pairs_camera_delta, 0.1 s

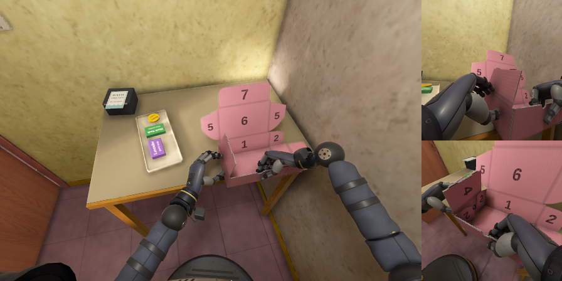R 175 122 666, -49 77 41, -45 -62 64, 0, tips 12 39 124, 20 53 125, 3 52 124, -12 49 121, -27 49 109. L 33 87 656, 77 -16 62, 20 98 0, 43, tips 13 -20 124, 21 -78 125, 4 -77 125, -13 -78 121, -28 -80 109. Base. Head 3 52. Camera 1442, 0 -61 -79

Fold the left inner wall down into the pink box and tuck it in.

R: position x=-7 y=-1 z=-1 rotation rx=+0.0 ry=-0.7 rz=+0.1 grip=+1 thumb thumb_x=+7 thumb_y=+33 thumb_z=-17 index index_x=-1 index_y=-18 index_z=-9 middle middle_x=+1 middle_y=-5 middle_z=-3 ring ring_x=+1 ring_y=-5 ring_z=-2 little little_x=+0 little_y=+0 little_z=+0 | L: position x=+10 y=+1 z=-3 rotation rx=+4.0 ry=-0.5 rz=+8.4 grip=+13 thumb thumb_x=+11 thumb_y=+13 thumb_z=+1 index index_x=+1 index_y=+1 index_z=+0 middle middle_x=+0 middle_y=+0 middle_z=+0 ring ring_x=+0 ring_y=+0 ring_z=+0 little little_x=+0 little_y=-1 little_z=+0 | base forward=+0 left=+0 turn_left=+0.0
